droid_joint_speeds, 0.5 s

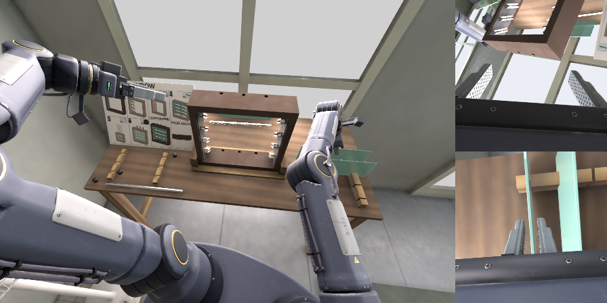R joints -26 92 -86 33 -139 -74 74, 704 -180 99, 14 -45 -88, -96 -29 0, 18. L joints 39 -11 -8 97 43 80 106, 373 387 438, 66 -52 -54, 41 85 -32, 110. Torso joints 503. Base. Camera 43 31 750, 57 24 -78, 39 -92 0

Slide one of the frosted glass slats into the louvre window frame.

[-0.02, -0.02, 0.00, 0.02, 0.00, -0.01, -0.01, 1.00, 0.00, 0.00, 0.00, 0.00, 0.00, 0.00, 0.00, 0.00, 0.000, 0.000, 0.000, 0.000]
